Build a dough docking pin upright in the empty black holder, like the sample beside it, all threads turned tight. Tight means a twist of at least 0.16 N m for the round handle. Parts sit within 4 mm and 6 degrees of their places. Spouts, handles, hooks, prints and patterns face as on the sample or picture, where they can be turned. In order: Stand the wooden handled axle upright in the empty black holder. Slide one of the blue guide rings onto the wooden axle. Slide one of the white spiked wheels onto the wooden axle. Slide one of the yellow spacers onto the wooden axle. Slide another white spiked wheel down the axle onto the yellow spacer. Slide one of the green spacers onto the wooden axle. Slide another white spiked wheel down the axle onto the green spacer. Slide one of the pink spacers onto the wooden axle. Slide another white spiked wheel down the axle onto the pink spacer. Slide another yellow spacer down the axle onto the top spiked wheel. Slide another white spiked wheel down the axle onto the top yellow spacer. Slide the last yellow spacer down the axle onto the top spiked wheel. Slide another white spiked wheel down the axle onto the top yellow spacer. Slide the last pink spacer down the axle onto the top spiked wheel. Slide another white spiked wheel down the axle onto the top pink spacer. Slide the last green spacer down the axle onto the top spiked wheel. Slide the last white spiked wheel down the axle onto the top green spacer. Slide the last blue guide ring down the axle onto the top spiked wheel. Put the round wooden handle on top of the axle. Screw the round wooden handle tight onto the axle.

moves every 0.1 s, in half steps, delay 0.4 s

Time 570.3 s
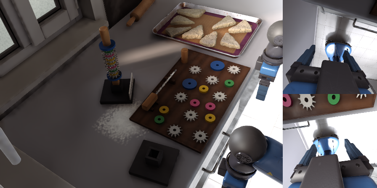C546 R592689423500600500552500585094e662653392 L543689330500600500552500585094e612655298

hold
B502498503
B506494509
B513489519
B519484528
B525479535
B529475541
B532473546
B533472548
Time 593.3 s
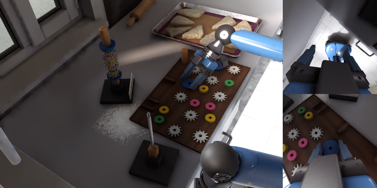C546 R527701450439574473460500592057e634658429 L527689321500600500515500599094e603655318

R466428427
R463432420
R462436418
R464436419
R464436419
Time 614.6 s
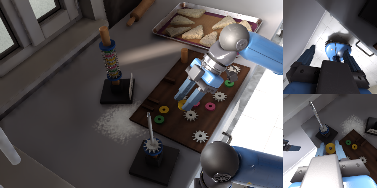C546 R513656384439574473460500592034e618655417 L527689321500600500515500599094e603655318

R443462454
R444488458
R459502468
R476506481
R490506494
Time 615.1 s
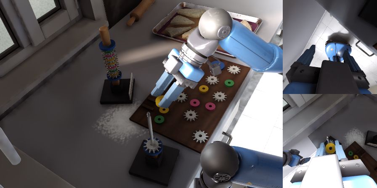C546 R497637371439574473460500592034e595643407 L527689321500600500515500599094e603655318

hold
hold
hold
hold
R502502499
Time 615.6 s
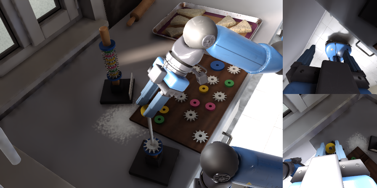C546 R489637365439574473460500592034e589637403 L527689321500600500515500599094e603655318

R502506499
R502508499
R503508501
R501508502
R500510500
R500510500
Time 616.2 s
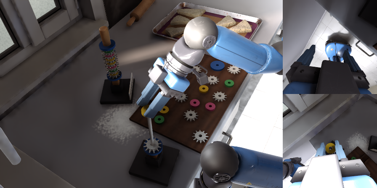C546 R489638365439574473460500592034e589637403 L527689321500600500515500599094e603655318

R500510500
R500510500
R502508499
R503508501
R501508502
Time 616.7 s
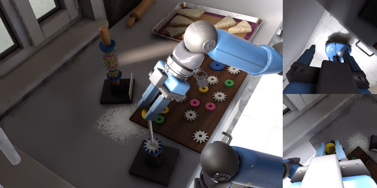C546 R489641365439574473460500592034e590638404 L527689321500600500515500599094e603655318

R500504500
hold
hold
hold
hold
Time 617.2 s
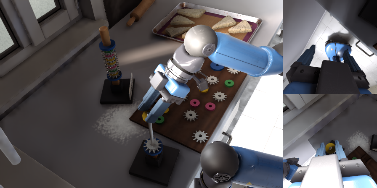C546 R489644365439574473460500592034e591639404 L527689321500600500515500599094e603655318

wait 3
R501522502
R501548502
R500568500
R502578499
R503580501
R501578502500500500500
R501566502
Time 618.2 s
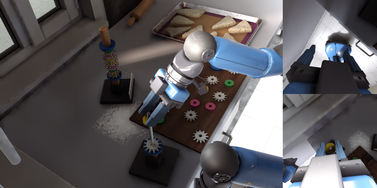C546 R489649365439574473460500592034e593640405 L527689321500600500515500599094e603655318

R500548500
R502532499
R502518499500500500514
R502508499
hold
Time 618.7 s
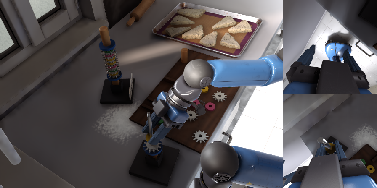C546 R489670365439574473460500592034e599645407 L527689321500600500515500599094e603655318

hold
hold
hold
R518482508
R540470519
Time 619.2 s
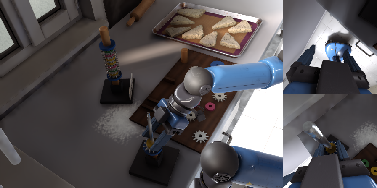C546 R489675365439574473460500592048e600645407 L527689321500600500515500599094e603655318

R566486532500496500500
R585510542500490500500
R591532545500484500500
R589546545500480500500
R584554545500480500500
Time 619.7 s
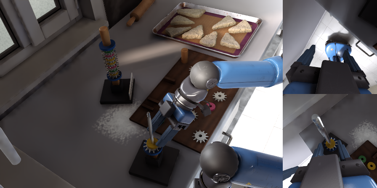C546 R495671368439574473459500591048e603647408 L527689321500600500515500599094e603655318

R579558543500480500500
R566562537500482500500
R551564526500484500500
R530552513
R512534505
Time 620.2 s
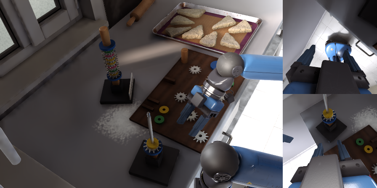C546 R519682380444574463445500584048e626657418 L527689322500600500515500599094e603655318

R501516502
hold
hold
hold
R500510500
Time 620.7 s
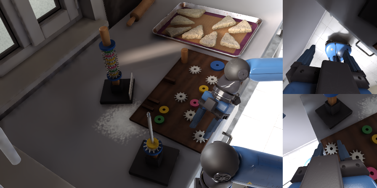C546 R529695385447574458438500578048e638659422 L527689322500600500515500599094e603655318

R500522500
R502524499
R502518499
R500510500
hold
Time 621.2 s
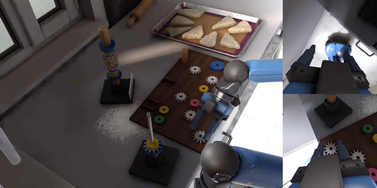C546 R529697385447574458438500578048e638659422 L527689321500600500515500599094e603655318

hold
R500498500500500500460
R500498500500500500460
R500498500500500500460
hold
R500500500500500500461
hold
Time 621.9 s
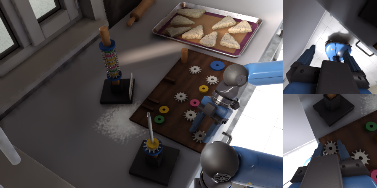C546 R529701385447574458438500578048e639659422 L527689321500600500515500599094e603655318

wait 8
R500478500
R496450497
R484426493500504500500
R472412486500508500500
R463408482500510500500
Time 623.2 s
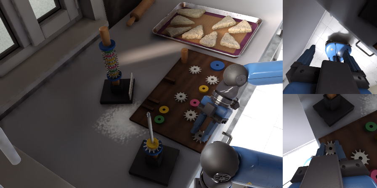C546 R529701385447574458438500578033e639659422 L527689321500600500515500599094e603655318

R458408478500510500500
R455410477500512500500
R456410479500512500500
R456408479500512500500
R456410479500512500500
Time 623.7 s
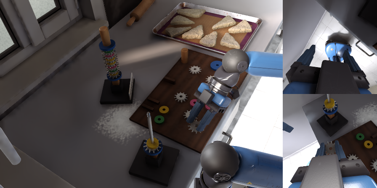C546 R523680383445574461442500581033e631658420 L527689322500600500515500599094e603655318

R458410478500510500500
R456410479500510500500
R450418475500512500500
R442430470500510500500
R439458468500506500500
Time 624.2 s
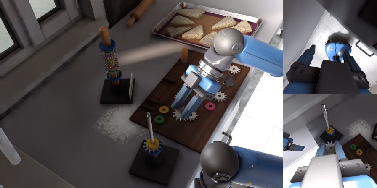C546 R511655377441574468452500588033e612652414 L527689321500600500515500599094e603655318

R439488468
R454504475
R473508485
R488506495
hold
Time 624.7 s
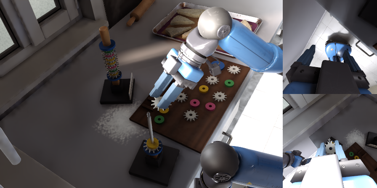C546 R496636369439575473460500591033e592640405 L527689321500600500515500599094e603655318

hold
hold
hold
R502504499
R502508499
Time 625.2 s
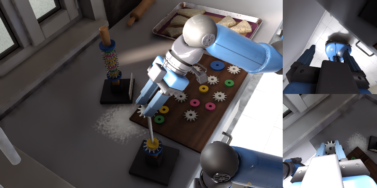C546 R489637365439574473460500592033e588636403 L527689321500600500515500599094e603655318

R500508500
R501508502
R501508502
R500510500
R500510500
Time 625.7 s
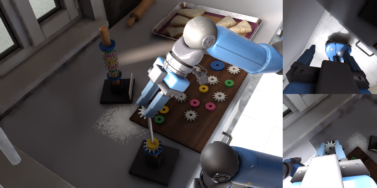C546 R489638365439574473460500592033e589637403 L527689321500600500515500599094e603655318

R502510499
R502508499
R500508500
R500508500
R500508500
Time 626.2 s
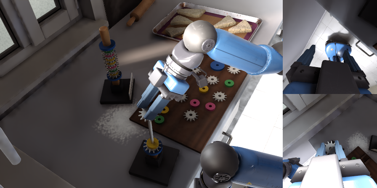C546 R489641365439574473460500592033e590638404 L527689321500600500515500599094e603655318

R500506500
hold
hold
hold
hold
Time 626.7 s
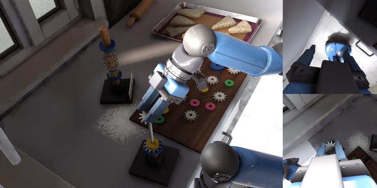C546 R489643365439574473460500592033e591638404 L527689321500600500515500599094e603655318

R500520500
R500544500
R503564501
R503574501
R500576500
R500572500
R500560500
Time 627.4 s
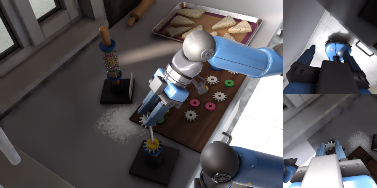C546 R489648365439574473460500592033e592640405 L527689321500600500515500599094e603655318

R503544501
R503528501
R502516499500500500514
R500506500
hold
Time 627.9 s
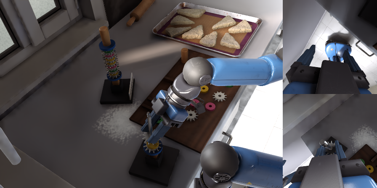C546 R489668365439574473460500592033e598644406 L527689321500600500515500599094e603655318

hold
hold
hold
R515484506
R532472517
